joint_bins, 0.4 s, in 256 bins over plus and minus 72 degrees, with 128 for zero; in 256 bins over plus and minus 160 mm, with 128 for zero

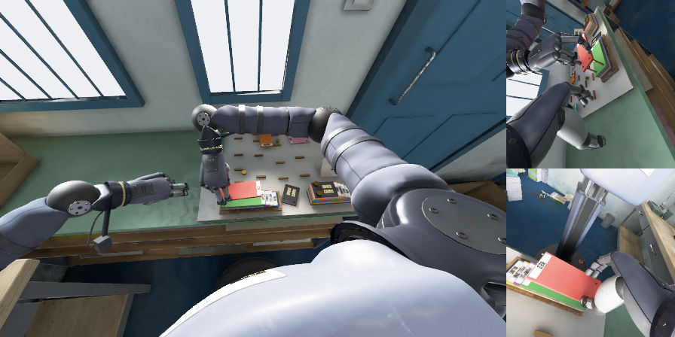R joints 71 23 -80 95 112 -98 -81, 377 -51 123, -7 -12 -99, -92 39 2, 40, tips 12 19 124, 24 72 125, 7 76 125, -10 43 56, -22 41 51. L joints 60 62 -77 124 81 -40 -46, 437 119 109, 38 -11 -92, 10 99 -8, 72, tips 15 -3 124, 24 -90 125, 6 -90 126, -10 -40 66, -21 -39 60. Torso joints 696. Base. Head -23 55. Camera 117 -28 597, 53 -22 -82, -39 -92 0

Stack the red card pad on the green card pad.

127 128 127 128 126 129 128 66 128 128 128 128 128 128 128 128 128 128 128 128 128 128 128 128 128 128 128 128 128 128 190 128 128 128 128 128 128 128 128 128 128 128 128 128 128 128 128 128 128 128 128 128
